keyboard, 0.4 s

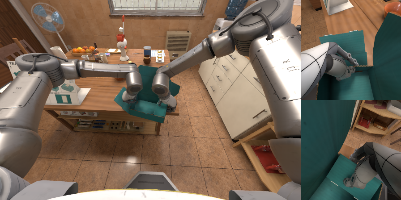R 93 516 419, -29 92 26, 93 33 -14, 47, tips 13 19 134, 25 82 135, 7 82 135, -11 79 131. L -108 512 474, 35 88 33, 93 -35 -5, 0, tips 19 -52 131, 34 -61 137, 7 -47 69, -11 -33 99. Base. Head 2 47. Camera 573, 0 74 68, 100 0 0

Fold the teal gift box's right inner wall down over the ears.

R> d1 f22 k1 l7 x20 thumb 0 3 -1 index -1 -3 0 middle 0 -3 0 L> index 2 -4 2 ring 0 -3 1
